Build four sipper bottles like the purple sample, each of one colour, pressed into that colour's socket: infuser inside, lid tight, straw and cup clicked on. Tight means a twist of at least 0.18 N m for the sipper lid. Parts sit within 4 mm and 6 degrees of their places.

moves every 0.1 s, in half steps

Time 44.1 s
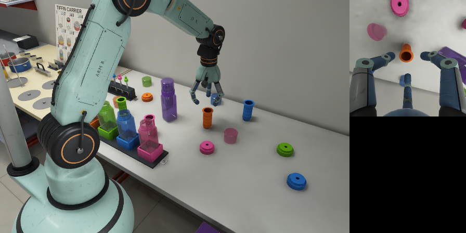C536 R524633461499600499428500569063t500461646i535519646m465520646e468524410

R513536509
R504514504
hold
hold
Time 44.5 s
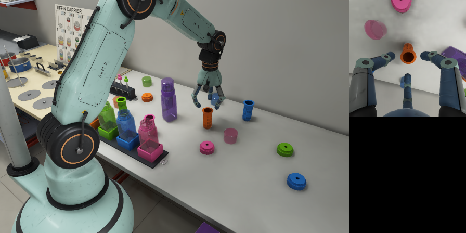C536 R525636461500600500428500569063t500461646i535519646m465520646e470527412

R500524502
R500548502
R500554502
R498546500
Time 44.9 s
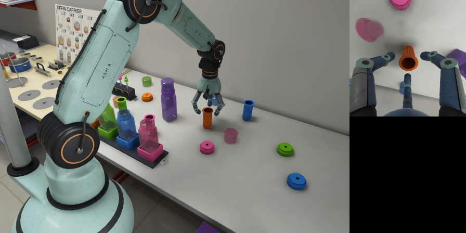C536 R525645462500600500428500569063t500461646i535519646m465520646e473530414

R498526498
R500508500
hold
R500500500
Rt500506500i495498500m505497500
Rt500512500i490495500m510494500
